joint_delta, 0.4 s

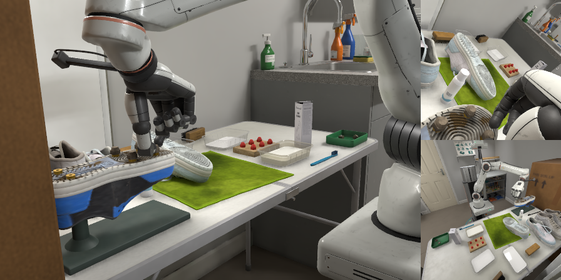R joints -59 21 87 -78 121 84, 446 348 857, 6 -11 -99, 45 -88 13, 7, tips 24 46 155, 25 88 157, 9 62 105, -14 57 94, -30 55 84. Torso joints 282. Base. Camera -164 844 1072, 66 -71 -24, -73 -68 -3

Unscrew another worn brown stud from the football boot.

R500500500500500500494t500503500i501492499m500500500r500501500l500500500 B500500500
